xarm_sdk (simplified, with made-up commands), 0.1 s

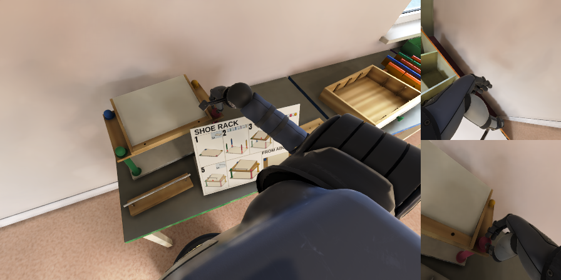R 479 -393 218, 14 -5 -99, 93 -33 15, 11, tips 14 36 122, 24 61 125, 6 63 124, -10 40 63, -21 40 57. L 417 523 307, 62 16 -76, -74 -20 -65, 78, tips 15 -1 124, 21 -93 126, 4 -93 125, -12 -94 122, -28 -95 107. Base. Head -40 56. Camera 98 -41 766, 43 -36 -83, -64 -77 0
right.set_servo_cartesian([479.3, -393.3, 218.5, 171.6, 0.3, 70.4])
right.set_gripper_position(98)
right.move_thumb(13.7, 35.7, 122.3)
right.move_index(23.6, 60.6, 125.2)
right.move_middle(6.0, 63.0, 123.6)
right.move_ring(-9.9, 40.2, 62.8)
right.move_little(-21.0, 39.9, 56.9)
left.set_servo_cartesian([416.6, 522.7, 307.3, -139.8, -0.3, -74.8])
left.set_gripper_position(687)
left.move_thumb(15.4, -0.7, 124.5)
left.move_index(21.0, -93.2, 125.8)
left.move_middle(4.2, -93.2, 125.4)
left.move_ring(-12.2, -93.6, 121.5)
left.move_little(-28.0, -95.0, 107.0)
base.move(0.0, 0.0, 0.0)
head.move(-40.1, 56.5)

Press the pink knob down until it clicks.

right.set_servo_cartesian([480.5, -394.3, 215.4, 173.0, 0.1, 70.4])
right.set_gripper_position(231)
right.move_thumb(14.7, 23.7, 124.3)
right.move_index(23.6, 70.6, 125.2)
right.move_middle(6.0, 71.0, 125.6)
right.move_ring(-9.9, 40.2, 64.8)
right.move_little(-21.0, 39.9, 57.9)
left.set_servo_cartesian([420.9, 520.0, 307.9, -140.0, -0.1, -74.8])
left.set_gripper_position(684)
left.move_thumb(15.3, -0.7, 124.5)
left.move_index(20.9, -92.8, 126.0)
left.move_middle(4.1, -92.6, 125.5)
left.move_ring(-12.2, -93.4, 121.3)
left.move_little(-27.9, -95.2, 107.5)
base.move(0.1, 0.0, 0.0)
